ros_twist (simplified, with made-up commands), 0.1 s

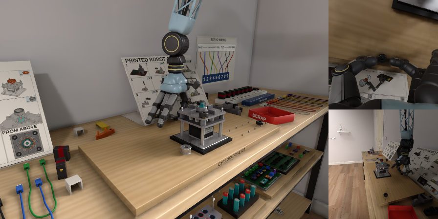R 680 270 36, -1 0 -100, -25 97 0, 30, tips 0 -27 158, 30 124 157, 0 26 160, -30 123 159. Camera 73 726 293, 80 -53 -29, -55 -83 -1

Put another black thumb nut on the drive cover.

twist: {linear: {x: -0.003, y: -0.002, z: -0.002}, angular: {x: 0.00, y: 0.00, z: 0.00}}
gripper: {position: 0.030}
thumb: {thumb_x: 0.000, thumb_y: 0.000, thumb_z: 0.000}
index: {index_x: 0.000, index_y: 0.000, index_z: 0.000}
middle: {middle_x: 0.000, middle_y: 0.000, middle_z: 0.000}
ring: {ring_x: 0.000, ring_y: 0.000, ring_z: 0.000}
